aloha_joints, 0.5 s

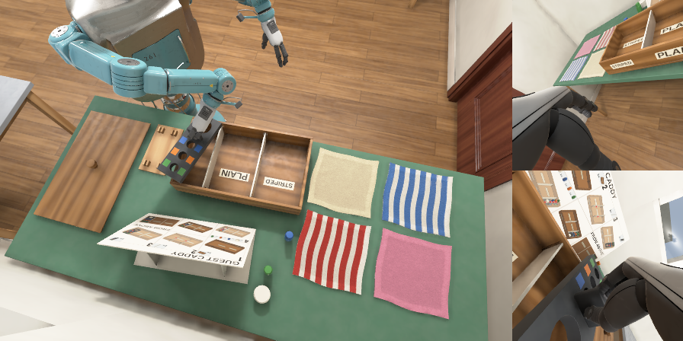R joints 109 -12 -121 71 94 -116 127, 463 -77 167, -28 -40 -88, 50 -84 22, 4, tips 15 37 123, 20 56 125, 4 56 125. L joints -4 51 29 144 54 -95 27, 364 363 179, 0 0 -100, -100 0 0, 96, tips 15 12 123, 21 -106 124, 4 -106 125. Torso joints 294. Base. Camera 1021 -186 1063, -32 20 -93, 61 79 -4
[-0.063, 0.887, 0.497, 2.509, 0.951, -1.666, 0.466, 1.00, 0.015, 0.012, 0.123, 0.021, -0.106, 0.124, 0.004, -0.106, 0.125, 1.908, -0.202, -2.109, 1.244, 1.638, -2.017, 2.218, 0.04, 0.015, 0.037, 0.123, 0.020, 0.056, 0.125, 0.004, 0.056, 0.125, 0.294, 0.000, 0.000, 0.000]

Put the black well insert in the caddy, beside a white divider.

[-0.063, 0.887, 0.500, 2.510, 0.952, -1.667, 0.466, 1.00, 0.015, 0.012, 0.123, 0.021, -0.106, 0.124, 0.004, -0.106, 0.125, 1.898, -0.171, -2.077, 1.353, 1.543, -2.000, 2.209, 0.00, 0.020, 0.062, 0.112, 0.020, 0.040, 0.118, 0.005, 0.042, 0.117, 0.293, 0.000, 0.000, 0.000]
